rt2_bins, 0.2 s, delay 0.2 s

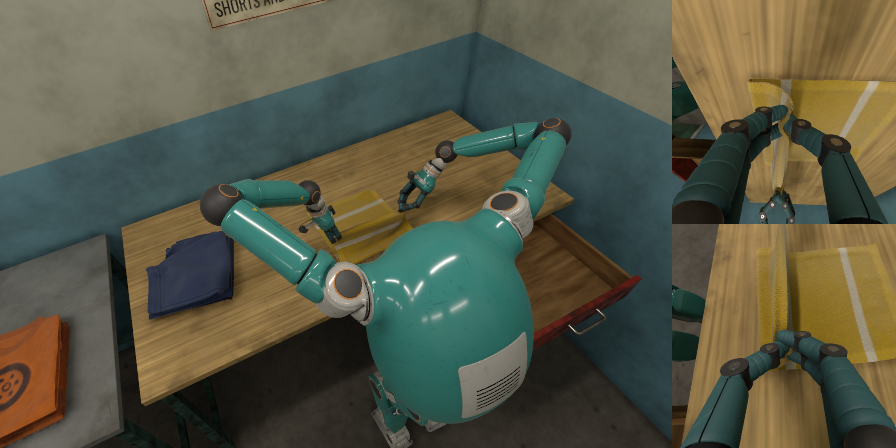R 407 -166 916, 0 64 -77, 100 0 0, 0, tips 0 -2 145, 12 0 145, -12 9 148. L 407 107 916, 0 -26 -97, 100 1 0, 0, tips 0 6 146, 12 -4 148, -12 -5 147. Base. Camera -370 388 1871, 63 -24 -73, -43 -90 -8

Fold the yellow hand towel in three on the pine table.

0 140 127 115 128 128 128 255 128 128 128 128 128 128 128 128 128 140 128 115 128 128 128 255 128 128 128 128 128 128 128 128 128 128 128 128
